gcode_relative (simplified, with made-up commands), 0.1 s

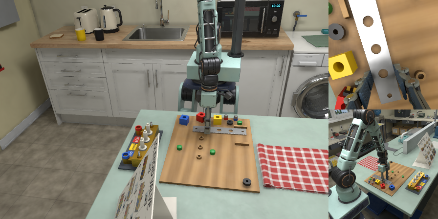R 403 47 31, 1 0 -100, 100 7 1, 43. Base. Camera 1386 148 709, -82 -25 -51, -26 96 -5

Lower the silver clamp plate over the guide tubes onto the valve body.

G91 G1 X0.7 Y-0.7 Z7.0 A0.0 B0.0 C0.0 S33.8
